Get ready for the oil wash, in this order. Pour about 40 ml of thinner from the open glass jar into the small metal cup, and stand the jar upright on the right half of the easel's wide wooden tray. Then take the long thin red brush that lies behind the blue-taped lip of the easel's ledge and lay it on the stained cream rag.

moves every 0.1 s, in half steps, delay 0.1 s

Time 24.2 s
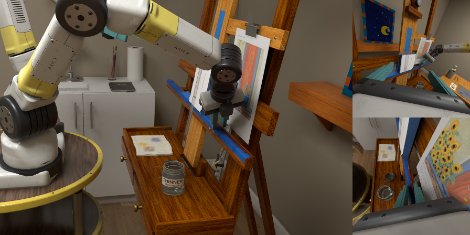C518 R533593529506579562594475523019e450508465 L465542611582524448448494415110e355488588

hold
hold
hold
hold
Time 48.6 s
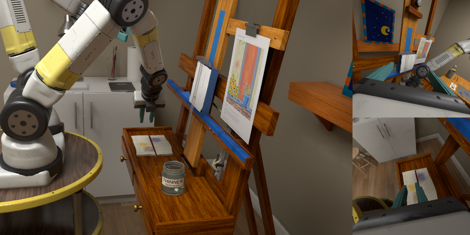C518 R474619612489581558598499521026e462506510 L465542611582524448447494415110e355488588

R489482484
R493490492
hold
hold
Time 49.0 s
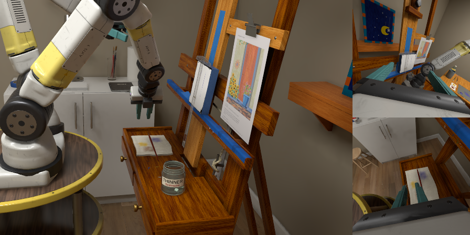C518 R472615609488581557598499521026e458503506 L465542611582524448448494415110e355488588

hold
hold
hold
hold
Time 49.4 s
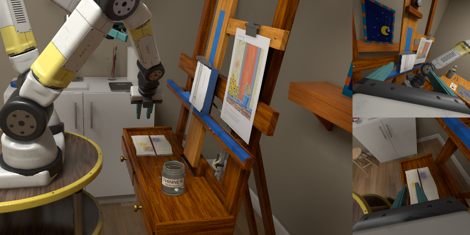C518 R472615609488581557598499521026e459503506 L465542611582524448448494415110e355488588

hold
hold
hold
hold
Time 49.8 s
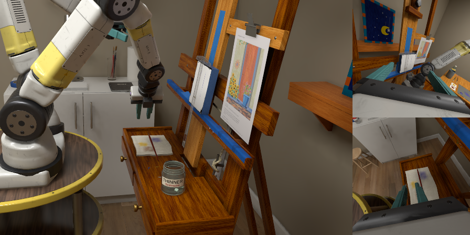C518 R472615609488581557598499521026e459503506 L465542611582524448448494415110e355488588

hold
hold
hold
hold
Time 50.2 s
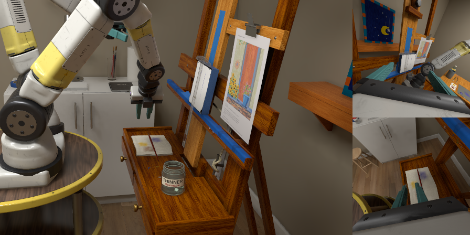C518 R472615609488581557598499521026e459503506 L465542611582524448448494415110e355488588

hold
hold
hold
hold
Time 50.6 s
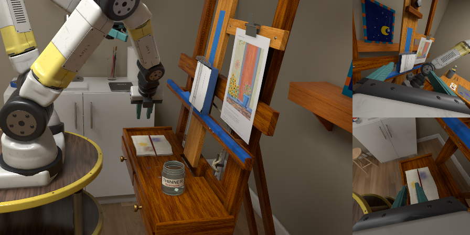C518 R472615609488581557598499521026e459503506 L465542611582524448448494415110e355488588

done
